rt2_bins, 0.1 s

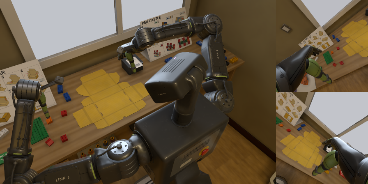R 438 -35 405, 1 1 -100, 100 5 2, 96, tips 15 -12 123, 21 106 124, 4 106 125, -13 107 122, -28 104 102. L 431 374 377, 0 0 -100, -100 0 0, 96, tips 15 12 123, 21 -106 124, 4 -106 125, -13 -107 122, -28 -104 102. Base. Camera -264 360 1082, 57 -37 -73, -55 -84 0

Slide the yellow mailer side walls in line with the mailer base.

0 137 132 130 130 126 135 0 128 128 128 128 128 128 128 128 128 128 128 128 128 128 128 128 128 128 128 128 128 0 128 128 128 128 128 128 128 128 128 128 128 128 128 128 128 128 128 128
